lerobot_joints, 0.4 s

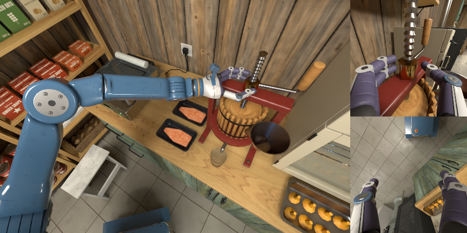R joints 159 0 92 0 -66 -90, 548 -224 341, 0 0 -100, 0 100 0, 126, tips 0 -75 146, 12 74 147, -12 74 147. L joints 144 39 78 -70 29 121, 790 453 426, 99 -14 -7, -14 -99 0, 51, tips 0 35 145, 12 -33 146, -12 -33 146. Torso joints 830. Camera 533 135 821, 1 55 -84, 97 -21 -13
{"right_j1.pos": 158.8, "right_j2.pos": 0.0, "right_j3.pos": 91.6, "right_j4.pos": 0.0, "right_j5.pos": -66.2, "right_j6.pos": -90.0, "right_grip.pos": 100, "right_thumb_x.pos": 0.0, "right_thumb_y.pos": -74.9, "right_thumb_z.pos": 145.6, "right_index_x.pos": 11.5, "right_index_y.pos": 73.6, "right_index_z.pos": 146.7, "right_middle_x.pos": -11.5, "right_middle_y.pos": 73.6, "right_middle_z.pos": 146.7, "left_j1.pos": 143.5, "left_j2.pos": 38.9, "left_j3.pos": 78.5, "left_j4.pos": -69.8, "left_j5.pos": 29.0, "left_j6.pos": 120.9, "left_grip.pos": 40, "left_thumb_x.pos": 0.0, "left_thumb_y.pos": 34.8, "left_thumb_z.pos": 145.4, "left_index_x.pos": 11.5, "left_index_y.pos": -33.2, "left_index_z.pos": 146.4, "left_middle_x.pos": -11.5, "left_middle_y.pos": -33.2, "left_middle_z.pos": 146.1, "t1.pos": 830.3}

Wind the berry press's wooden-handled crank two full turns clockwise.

{"right_j1.pos": 158.0, "right_j2.pos": 0.2, "right_j3.pos": 90.9, "right_j4.pos": -0.2, "right_j5.pos": -66.4, "right_j6.pos": -90.0, "right_grip.pos": 100, "right_thumb_x.pos": 0.0, "right_thumb_y.pos": -74.9, "right_thumb_z.pos": 145.6, "right_index_x.pos": 11.5, "right_index_y.pos": 73.6, "right_index_z.pos": 146.8, "right_middle_x.pos": -11.5, "right_middle_y.pos": 73.6, "right_middle_z.pos": 146.8, "left_j1.pos": 150.0, "left_j2.pos": 32.1, "left_j3.pos": 93.9, "left_j4.pos": -20.0, "left_j5.pos": 35.8, "left_j6.pos": 78.9, "left_grip.pos": 32, "left_thumb_x.pos": 0.0, "left_thumb_y.pos": 28.9, "left_thumb_z.pos": 145.1, "left_index_x.pos": 11.5, "left_index_y.pos": -28.6, "left_index_z.pos": 146.3, "left_middle_x.pos": -11.5, "left_middle_y.pos": -28.8, "left_middle_z.pos": 146.6, "t1.pos": 830.3}
